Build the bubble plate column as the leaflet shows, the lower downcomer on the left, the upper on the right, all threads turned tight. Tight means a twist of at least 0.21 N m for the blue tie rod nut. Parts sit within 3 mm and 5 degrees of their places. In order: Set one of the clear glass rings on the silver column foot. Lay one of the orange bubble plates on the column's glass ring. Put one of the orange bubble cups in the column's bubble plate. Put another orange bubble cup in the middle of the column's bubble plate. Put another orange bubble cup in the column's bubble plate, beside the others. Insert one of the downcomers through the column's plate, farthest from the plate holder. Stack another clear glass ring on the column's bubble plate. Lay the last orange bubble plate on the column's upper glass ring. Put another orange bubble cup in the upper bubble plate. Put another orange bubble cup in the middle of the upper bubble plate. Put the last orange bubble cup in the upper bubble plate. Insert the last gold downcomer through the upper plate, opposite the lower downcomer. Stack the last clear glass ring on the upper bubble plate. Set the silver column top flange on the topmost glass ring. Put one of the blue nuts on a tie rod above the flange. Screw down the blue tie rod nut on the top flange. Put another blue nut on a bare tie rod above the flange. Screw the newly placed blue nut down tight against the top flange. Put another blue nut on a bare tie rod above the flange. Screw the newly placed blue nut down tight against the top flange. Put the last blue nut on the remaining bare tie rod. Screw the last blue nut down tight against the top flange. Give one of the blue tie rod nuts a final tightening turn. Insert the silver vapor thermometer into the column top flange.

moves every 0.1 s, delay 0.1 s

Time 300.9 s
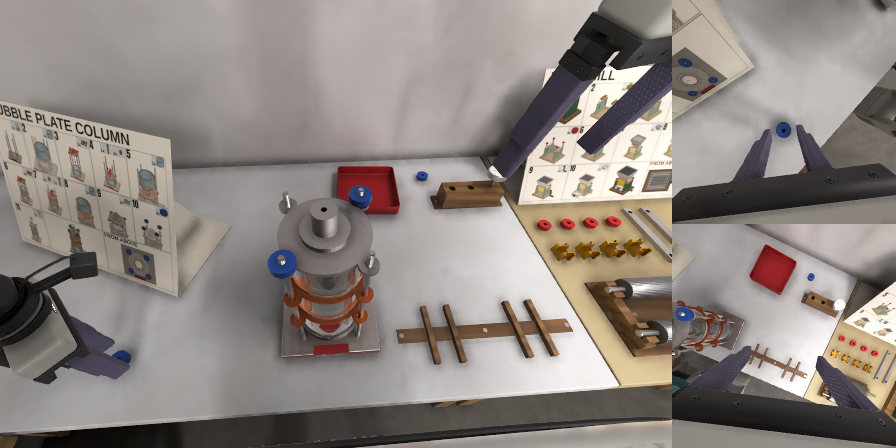C551 R564554324495599513595500533120e624512273 L409626285500600500575500434046e362536232 E496551

L500508500
hold
hold
L500500500501500501469
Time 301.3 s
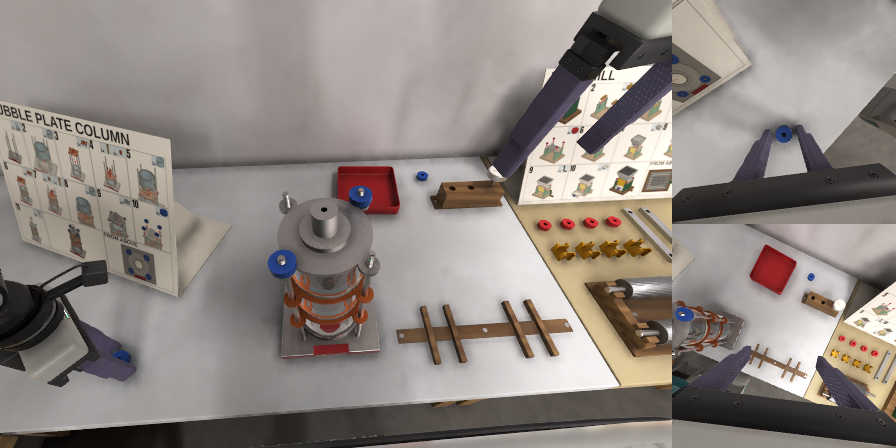C551 R564554324495599513595500533120e624512273 L409629285500600500575500434046e362537232 E496551

hold
L500500500500500500500
hold
hold
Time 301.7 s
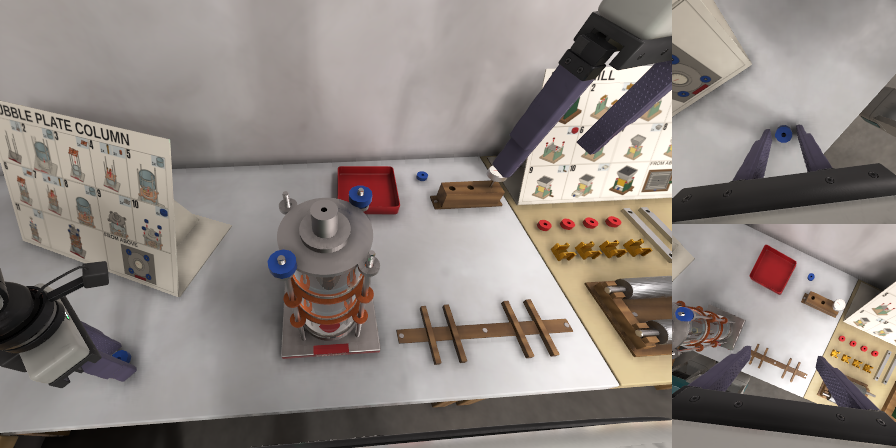C551 R564554324495599513595500533120e624512273 L409629286500600500575501434040e362537232 E496551

hold
hold
hold
L501487500500498500500
L503472501500496500500
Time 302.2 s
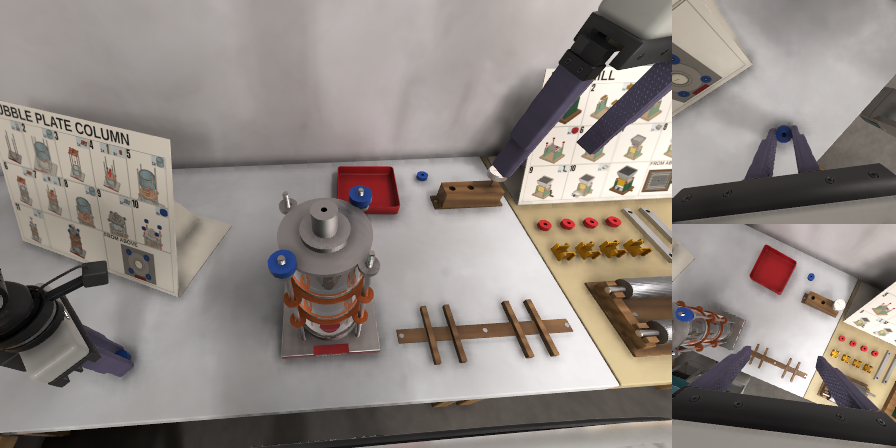C551 R564554324495599513595500533120e624512273 L409629285500600500575500434027e362537231 E496551

L510461504499490500500
L519455508499484500500
Re500500500 L529456512499479500500e503488532
L537459516500475500500e508482546
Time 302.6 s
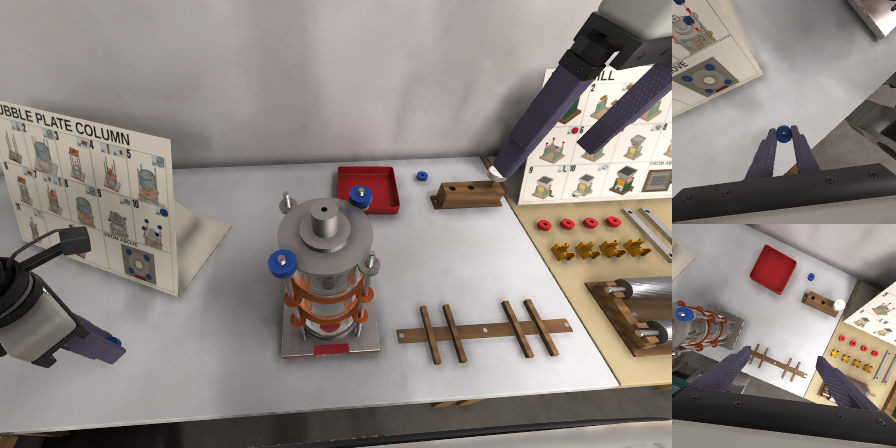C551 R564554324495599513595500533120e624512273 L415611288500600500586500449027e363533238 E496551

L540460518500472500500
L542461517499471499500
L541462517500470499500
L541462517500468499500
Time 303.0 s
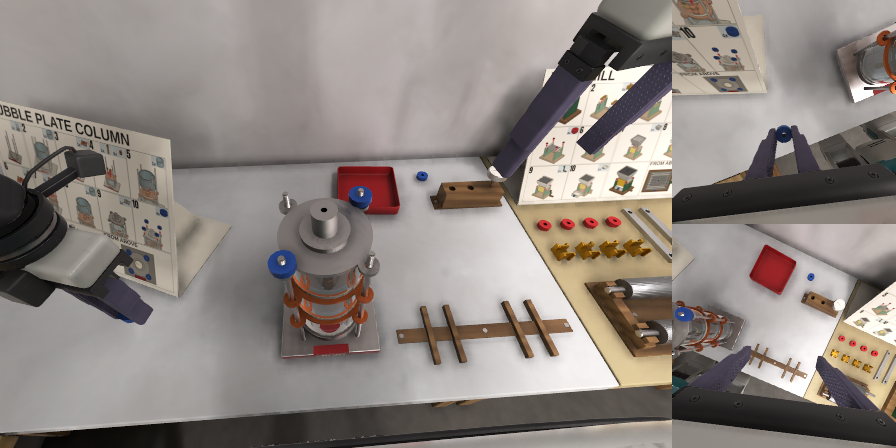C551 R564554324495599513595500533120e624512273 L433593296499600500599501489027e370524260 E496551

L541462517500468499500e527470538
L540462517500468499500
L540462517500468499500
L540462517500468499500
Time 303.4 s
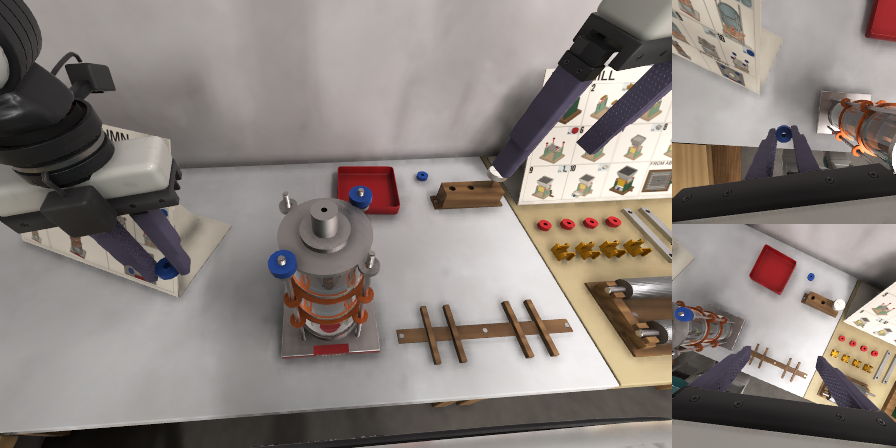C551 R564554324495599513595500533120e624512273 L450576303499600500593501538027e384511276 E496551

L541462517500470500500
L541462517501472500500
L540464517501475500500e540471513
L537468515501478499500e539474509
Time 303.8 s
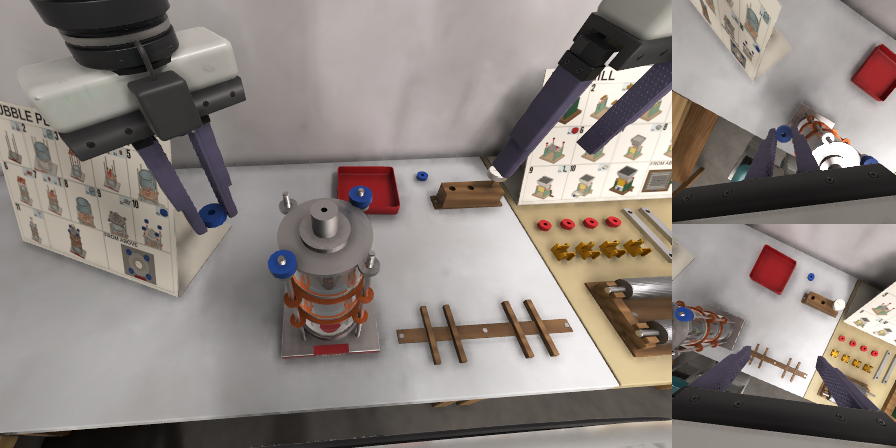C551 R564554324495599513595500533120e624512273 L469559310499600500567501574027e402498284 E496551

L530476512501484499500
L521485509500491499500
L510493505500496499500
hold
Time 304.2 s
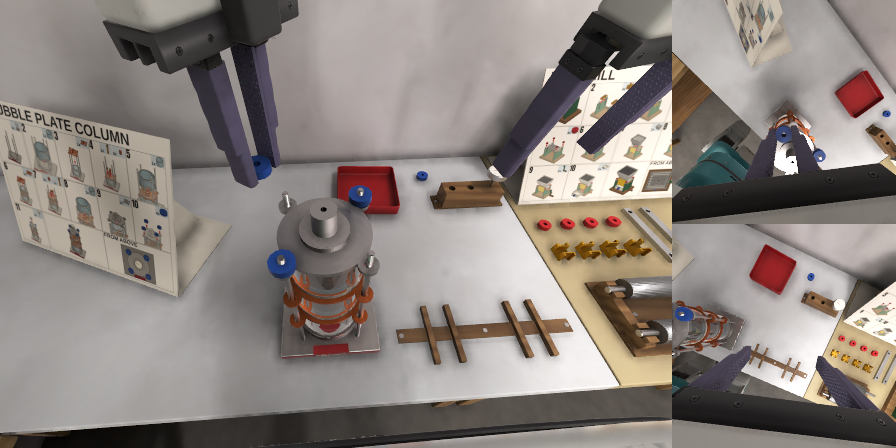C551 R564554324495599513595500533120e624512273 L480549315500600499550501586027e412493287 E496551

hold
hold
hold
L506503503500498500500
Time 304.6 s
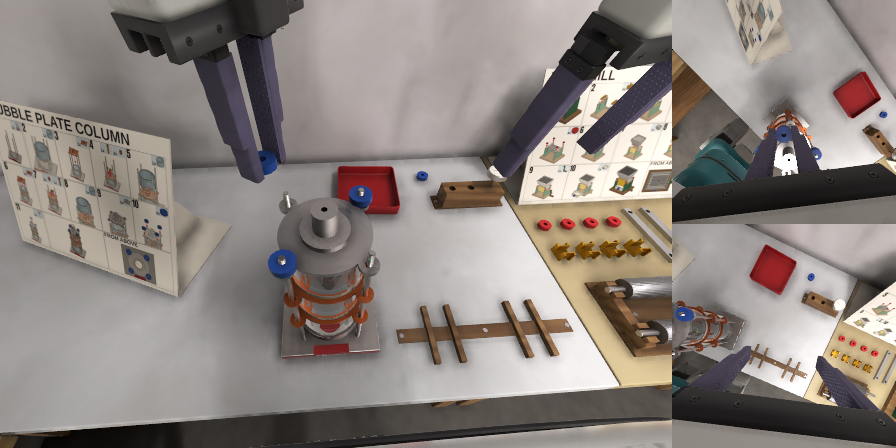C551 R564553324495599513595500533120e624512273 L480549315500600500550500587027e412493287 E496551

L511507505500496500500
L510516505500496501500
L506522503500497500500
L502520501
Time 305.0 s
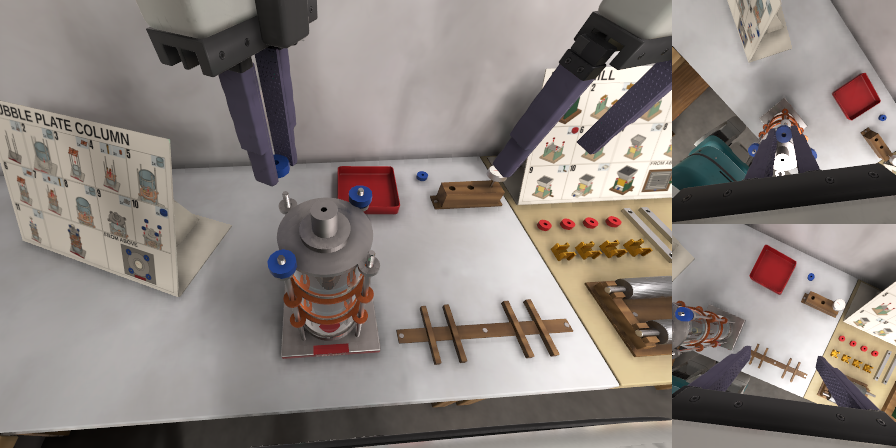C551 R564554324495599513595500533120e624512273 L484554317499600500546501589027e415495289 E496551

L500515500
L500512500
L500512500
L500511500
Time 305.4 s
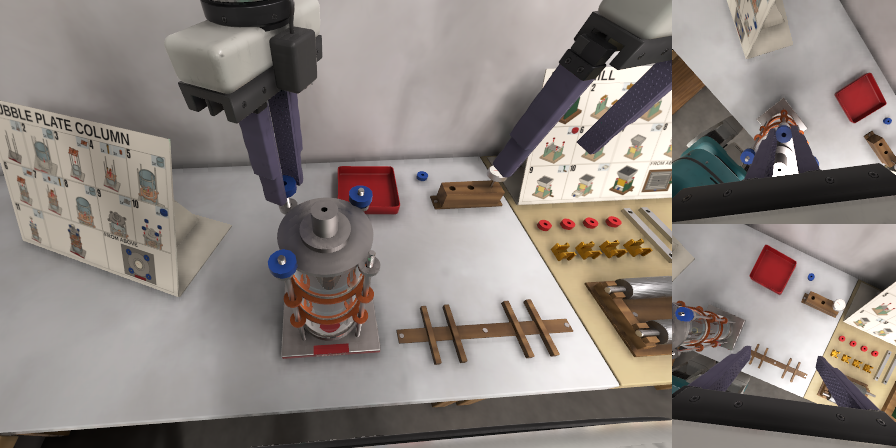C551 R564553324495599513595500533120e624512273 L484561317500600500545500589027e414497291 E496551

L500509500
L500506500
hold
hold
